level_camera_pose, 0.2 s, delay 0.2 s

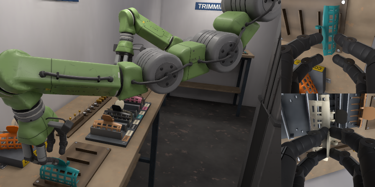R -69 279 961, -8 94 -33, -24 -34 -91, 0, tips 18 -5 146, 18 8 146, -18 7 146, -18 -6 146. L -213 362 497, 9 94 33, -24 34 -91, 15, tips 19 15 147, 18 -16 147, -18 -15 147, -18 15 147. Base. Camera 1333, 2 35 94, 100 -4 0
R483570490492594467476466409000t500500500i500500500m500500500r500500500 L447591374509594533476534409015t500500500i500500500m500500500r500500500 B500500500

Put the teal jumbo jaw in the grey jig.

R477570465491594467476466409000t500517491i500476487m500478488r500522488 Lt500499500r500499500
